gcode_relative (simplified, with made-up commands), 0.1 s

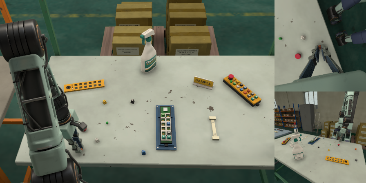R 345 53 30, -2 -14 -99, -99 13 0, 11. Base. Camera -329 -241 1085, 68 5 -73, 4 -100 -3

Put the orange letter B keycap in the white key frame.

G91 G1 X0.5 Y-2.3 Z14.1 A0.0 B0.0 C-1.2 S8.0
